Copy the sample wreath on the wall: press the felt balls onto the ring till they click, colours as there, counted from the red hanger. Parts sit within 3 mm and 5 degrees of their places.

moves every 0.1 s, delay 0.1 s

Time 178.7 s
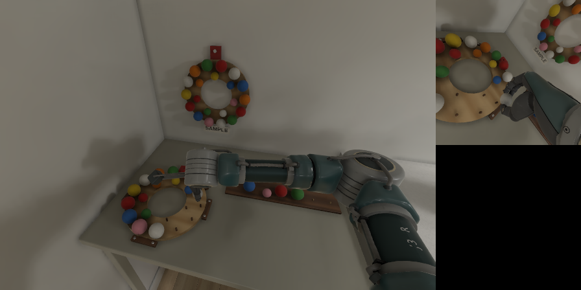C535 R480616346500600500479500598025t515527624i523567625m506567625r490542556l478542551e571568315 E493536

R452503477500480500500e471504508
R459506481500481500500e476503506
R470512486500484501500
R480514490500488501500
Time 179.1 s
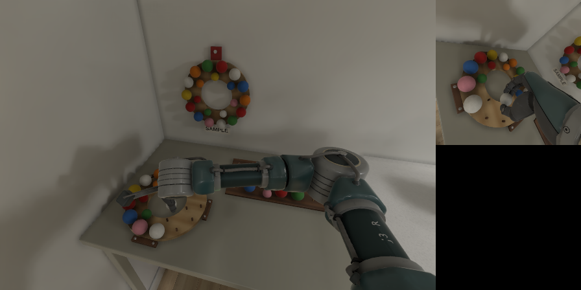C535 R462618338501600500453500588025t515527624i523567625m506567625r490542556l478542551e559568319 E493536

R490510494500493500500
hold
hold
hold
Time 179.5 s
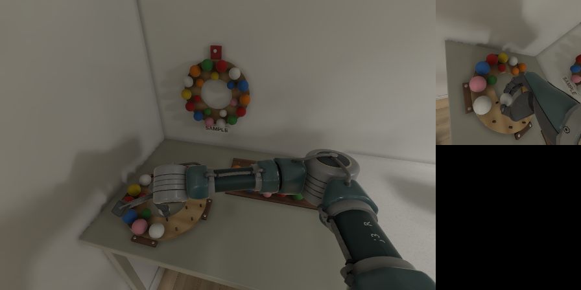C535 R459621336501600500446500584025t515527624i523567625m506567625r490542556l478542551e556570319 E493536

R500508499t501524492i499489497m499488496r500501500
R500517499t502530489i499486496m499485495
R500520500m499485494
R500516500i498486496
R499513499t502526491i498488496m500486495
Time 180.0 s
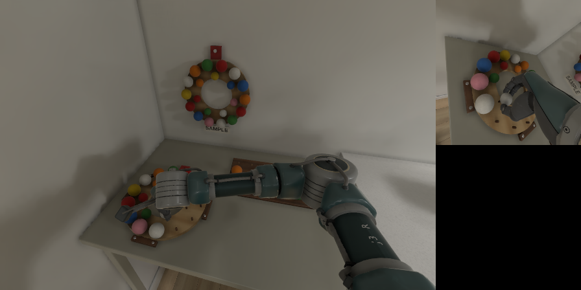C535 R459626336500600500446500584024t515528624i525566625m506567625r490543556l478542551e556573319 E493536

R499513498t503528490i497486496m500485494
R499512499t505539482i497480493m500479491
R500512499t505540481
R500511499t505540481i497479492m499478490e500503499
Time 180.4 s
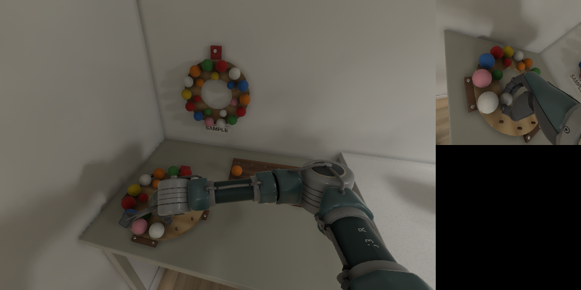C535 R459632336500600500446500584023t515528624i524566625m506566625r490543556l478542551e556576318 E493536

R500513499t505539482i496480493m499479491
R499513499t504537484i496481494m499480492
Rt504536485i497483495m500482493
R500507499t504534486i497484495m499483493
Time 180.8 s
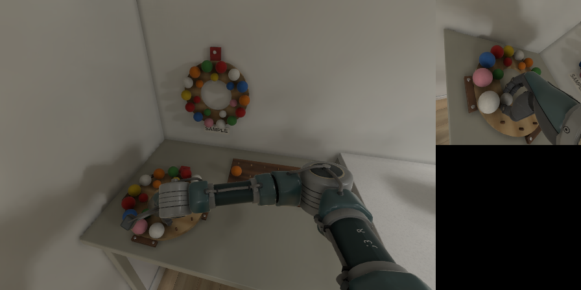C535 R458633337499600501446499584023t515528624i524565625m506565625r490543556l478542551e555577319 E493536

R500501499t504532487i497486495m500484493
R500498499t504530489i497486496m499485494
R500496498t503529489i498487496
R500496498t503529490m499486495
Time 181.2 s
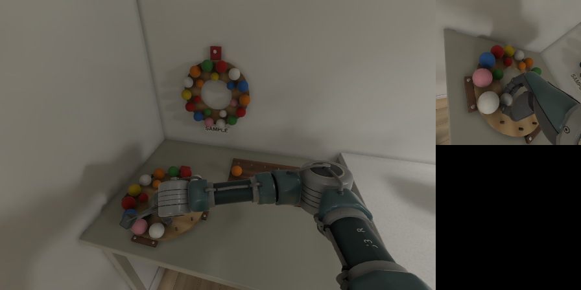C535 R459633336500600500446500584023t515527624i524565625m506565625r490543556l478542551e556577318 E493536

Rt503528490i498487496
Rt503527491m500486495
Rt502526491i498488496m500487494
Rt502525492
Rt501515496i498493498m500492497
R500500499t500503500i500499500m500499500
R500502499t500499500i500501500m500501500
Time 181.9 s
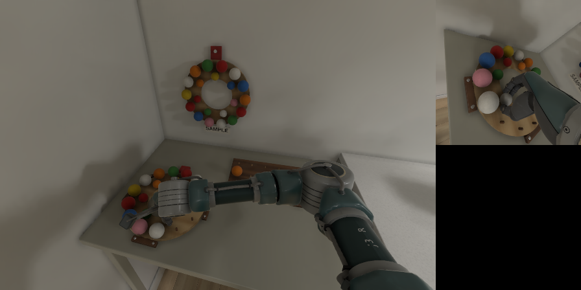C535 R459632336500600500446500584025t515527624i524566625m506566626r490543556l478542551e556576318 E493536

Rt500499500i500501500m500501500
Rt500499500i500502500m500501500
Rt500498500i500502500m500502500
R499497499t500493500i500507500m500507500r500499502l500499502
R499490498i499507500r500497504l500499503
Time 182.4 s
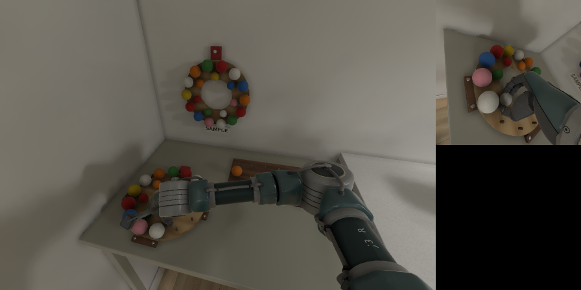C535 R459633336500600500446500584031t515524625i525569625m506569626r490543556l478542551e556577318 E493536

R501479499t500498500i499503500m501502500r500498506l501498506
R506467500500501500500t500496500i499505500m501504500r500499504l500499504e507481502
R514463502500503500500t500494500i500505500m500506499l500500503e513477501
R525470504500505500500i500505500r500500502l500500502
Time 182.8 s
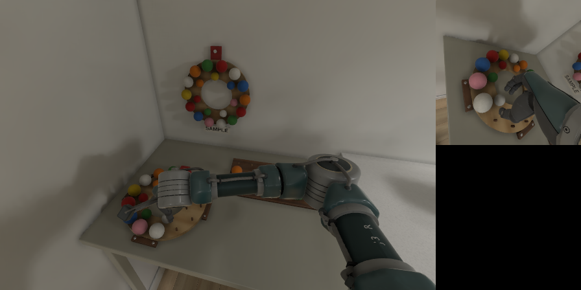C535 R461623336500600500447500585044t515518625i524577626m506576626r490540562l478540556e557572318 E493536

R536482507500507500500
R546491510500508500500m500501500r500500502
R552496511500508500500r500500502l500500501e544495483
R555500510500508500500r500500502
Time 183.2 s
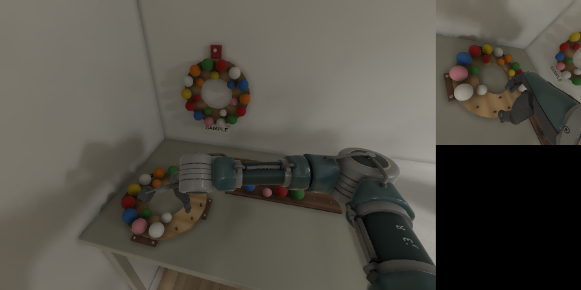C535 R476615340500600500455500589052t515513625i524580626m506580625r490540564l478540558e569567316 E493536

R555500510500508500500
R555501511500508499500l501499501
R554499511500508499500e541495472
R554499511500508500500e538493470
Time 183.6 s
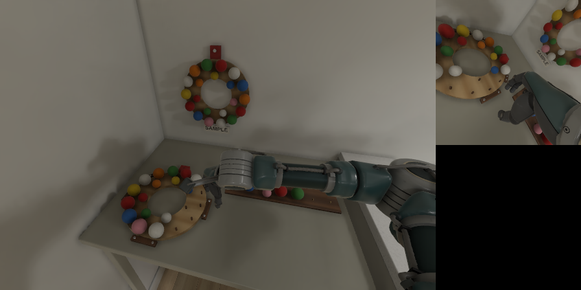C535 R498616345500600500465500594052t515513625i524580626m506580625r490540566l479539559e587566306 E493536

R554499511500508500500
R555500511500508500500
R555500511500508500500
R555499511500508499500
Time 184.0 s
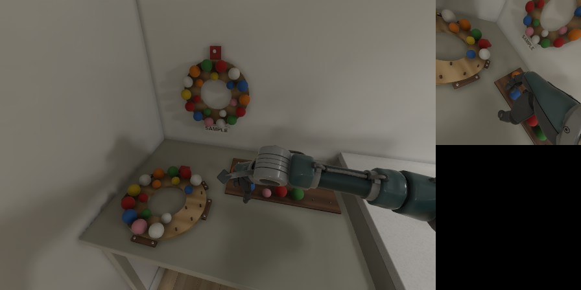C535 R521616350499600500476500597052t515513625i524580626m506580625r490540566l479539560e602565294 E493536

R554499511500508499500
R554500511500509500500
R555500511500509500500
R555499511500508500500
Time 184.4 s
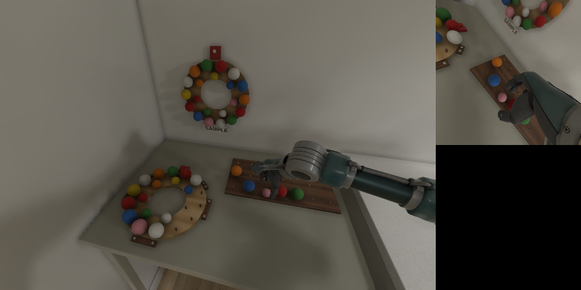C535 R543616355500600500488500599052t515513625i524580626m506580625r490540566l479539560e612564281 E493536

R552500511500508500500e513494476
R546503509500508500500
R538506507500508499500
R526511505500506499500
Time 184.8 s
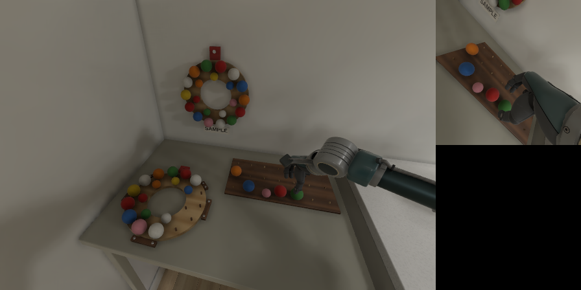C535 R563617360499600500499500600052t515513625i524580626m506580625r490540566l479539560e617562272 E493536

R516511503501504500500
R506507501501502500500
R502502499
hold
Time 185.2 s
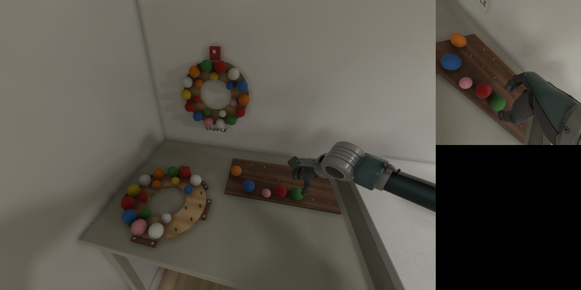C535 R569621361500600500504500600052t515513625i524580626m506580625r490540566l479539560e618563269 E493536

hold
R499510498
R499521497
R499525498
R499520499
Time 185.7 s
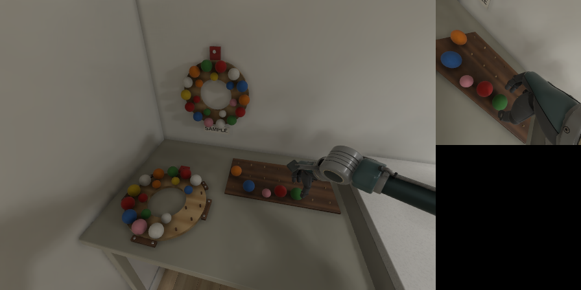C535 R569625361500600500504500600052t515513625i524580626m506580625r490540566l479539560e618564269 E493536

R499513499
R498507498t500503500i500497500m500497500
Rt500505500i500495500m500495500
R499501499t500505500i500495500
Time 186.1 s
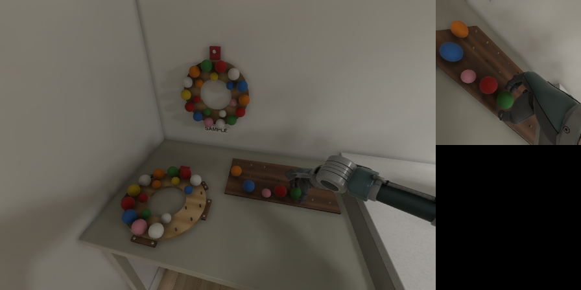C535 R569631361500600500504500600051t515514625i524580626m506580625r490540566l479539560e618565270 E493536

Rt500505500i500495500m500495500
Rt500504500i500495500m500495500
Rt500501500i500499500m501500500
R499498499t501507498i499497499m500498499r500500499l500500499
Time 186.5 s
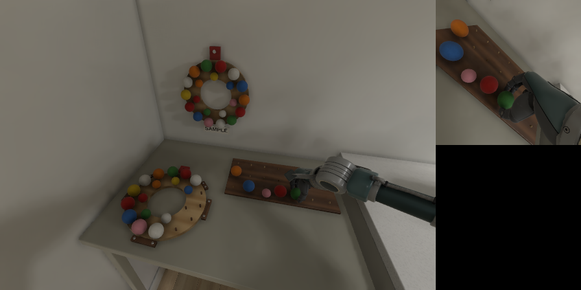C535 R569632361500600500504500600039t515519625i524573626m506573625r490540566l479539560e617566270 E493536

R499492498t501514497i499494498m500495498r500500497l500500497
R498484498t501517496i499491498m500493498l501500497
R494472497t501515497r500500497
R487465495t501516497i499490498m500492498r500500497l501501497
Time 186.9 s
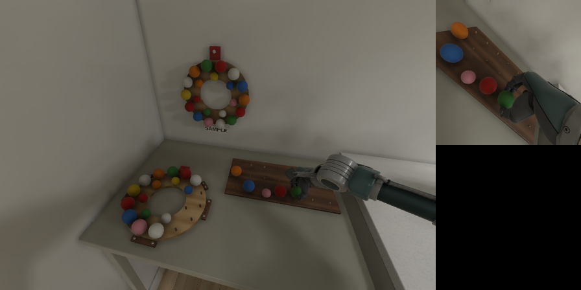C535 R569629361500600500504500600036t515522624i524573625m506573625r490540564l479539557e618565270 E493536

R476468492500501500500r500500497
R464479488r500500497l500500498
R453489485499501500500r500500497l500500498e490499521
R446495483e486499527
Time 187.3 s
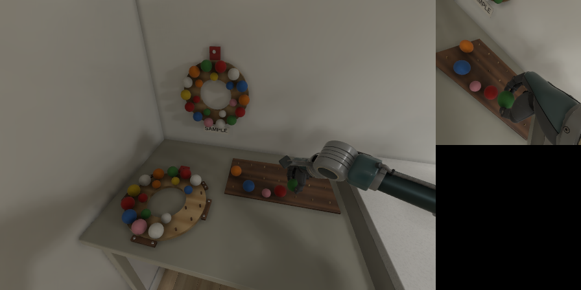C535 R560618358500600500505500600036t514521624i524572625m506572625r491540560l479540554e617564272 E493536

R443498482500501499500e483501531
R442499481500502499500i499491499r499501498l500501498e478505535
R442499481500502500500e474504537
R442500481
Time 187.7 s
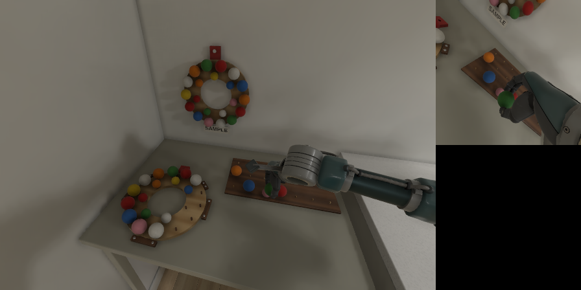C535 R539616351500600500507500600036t514521624i524572625m506572625r490540558l479540552e610564284 E493536

R442500481500501500500i499491498r500502499l500501499
R442500481
R442500481500501500500e454505538
R442500481499501500500t502515497m500494499r500501500e450502536
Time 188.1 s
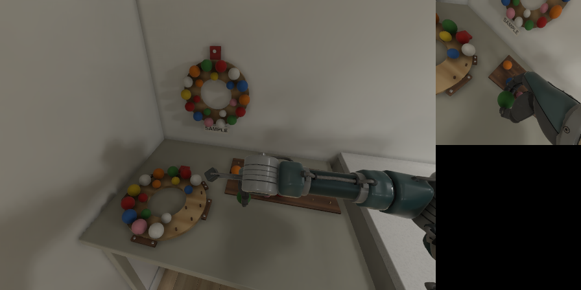C535 R516616344500600500508500600036t514521624i524572625m506572625r490542556l478542551e596566300 E493536

R442499481
R443499481500501500500
R443500481
R444500481500502500500t502514497i499493498e441504520
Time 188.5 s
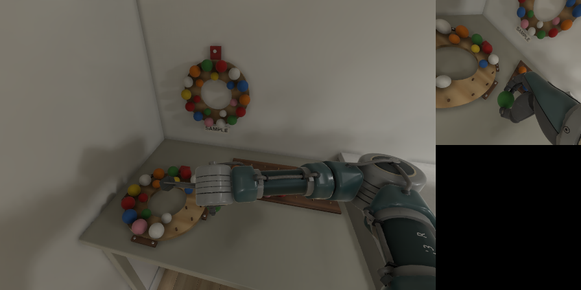C535 R493616336500600500510500600036t515521624i524572625m507572625r490543556l478542551e575568313 E493536

R449502483e445498515
R457503486m499495498e452490510
R469507489500501500500t501516497i499492499m499494498e467492506
R479508493i499491499m500493498
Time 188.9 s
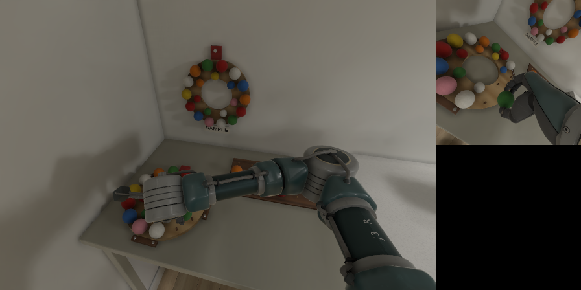C535 R474617329500600500512500599036t515521624i524572625m506572625r490543556l478542551e553567320 E493536

R490507496
R496503498
Rt501515497m500494498
Rt501513497i499492498m500495498
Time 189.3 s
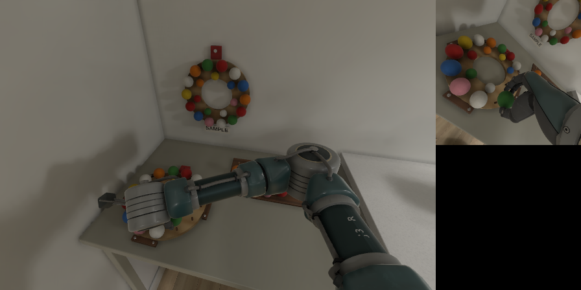C535 R468619328500600500513500599036t515521624i524572626m506572625r490543556l478542551e547567321 E493536

Rt501512498i499493499m500495499
R499504499t501511498m500496499
R499512500t501514497m500495498
R498518501t501513497m500495498
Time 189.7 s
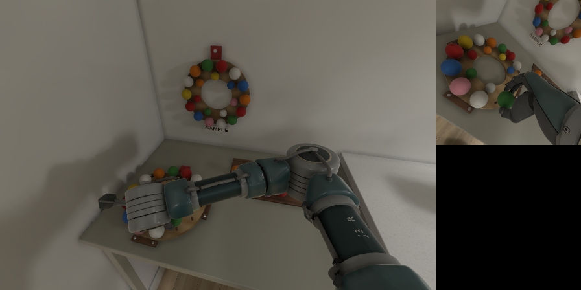C535 R468620328500600500512500599036t515521624i524572626m506572625r490543556l478542551e547567321 E493536

R498518500
R499515499i499492498
R500513498t502514497i499491498m499494499
R500512499t503526493i498486496m499488496r500500501l500500501
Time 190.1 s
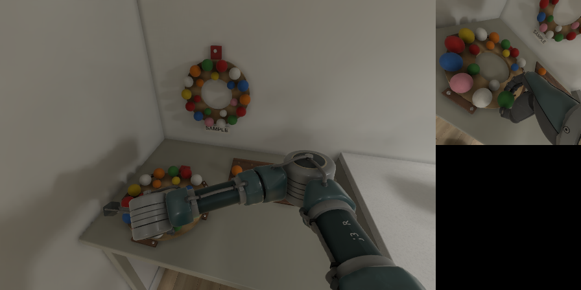C535 R468627328500600500512500599036t515521624i524572626m507572625r490543556l478542551e546572320 E493536

R499512499t505540484i497479493m499481493
R499512499t505543482i497477493m500480492
R499511499t505544481i498476493r499500499
R500513499m500480493
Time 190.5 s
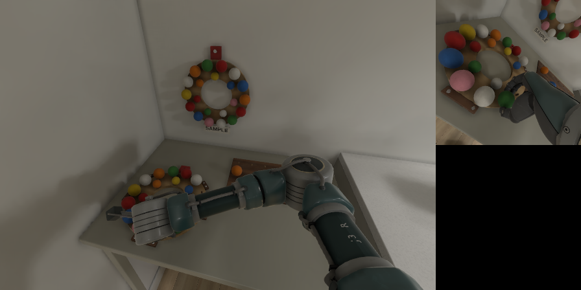C535 R468631329499600500512500599034t515522624i523571625m506571624r490543557l478542551e546574320 E493536

Ri497477493
R499509499t505540484i497479494m499482494r500501499l500500499
R499503499t504537487i497481495m499484495e500496501
R500499499t504534488i498482495m500485495e500494501
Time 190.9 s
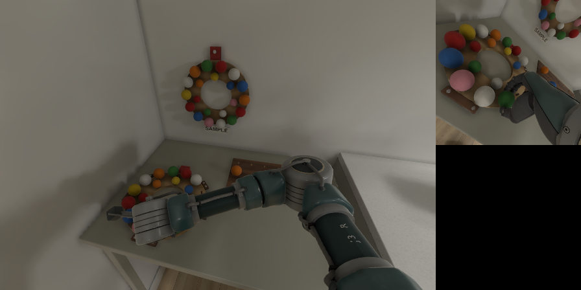C535 R467631329499600500513500599034t514522624i525571625m505571624r490543556l478542551e546575321 E493536

R500496499t504531490i497484496m501486496e500497500
R500495499t503529491i497485496m501487496e501498500
Rt503527492i498486497m500488496
Rt502526493i498487497m500489497
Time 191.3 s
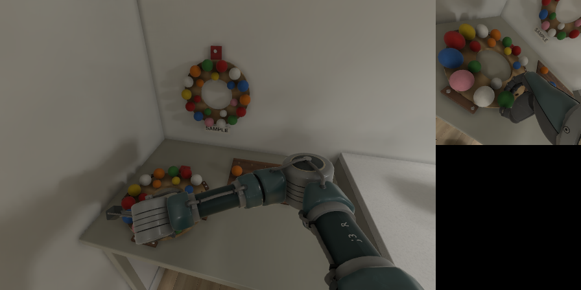C535 R468630328500600500512500599035t515522624i524572625m506571625r490543556l478542550e546573320 E493536

Rt502525493
hold
Rt501520495i499490498m500491497
R499501499t500507499i500496499m500497499
R499502499t500499500i500501500m500501500
R499502499t500499500
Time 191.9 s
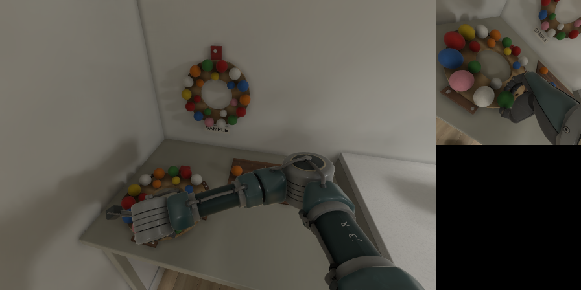C535 R468630328500600500513500599037t515520624i525572625m506572625r490543556l478542550e546573320 E493536

Rt500499500i500502500m500502500
Rt500499500i500502500m500502500
R499499499t500494500i500505500m500506500r500499501l500499501
R499492499t500493500i499506500m500507500r500499502l501497503
R500484499t500495500m500505500r500498506l501499504
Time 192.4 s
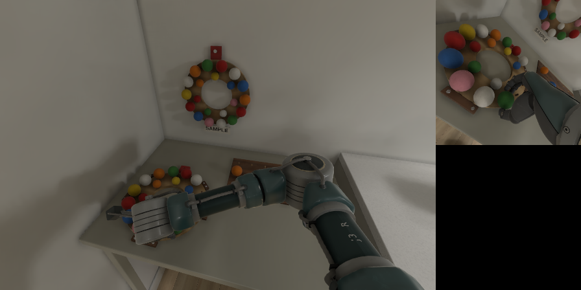C535 R468630328500600500512500599047t515516625i524577625m506577625r490543556l477541551e546573320 E493536

R505474500r500499504l501499503
R511469503t501500500r500499507l501500505
R522472508t500501500r500499505
R532481512r500499503l500500504e536485496
